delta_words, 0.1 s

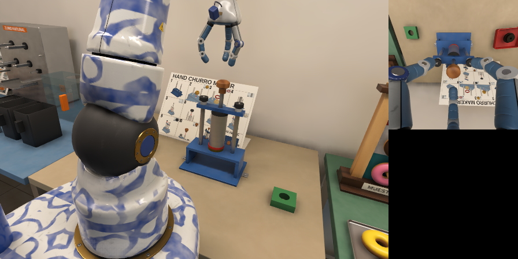R 83 104 691, 1 100 0, -58 0 81, 69, tips 0 -43 147, 37 21 146, -37 21 147. Base. Camera 511, 2 44 90, 100 -5 0

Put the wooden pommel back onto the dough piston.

R left 14 up 10 near 30 tipaway 0 open 1t500500500i501500500m500501500 B500500500
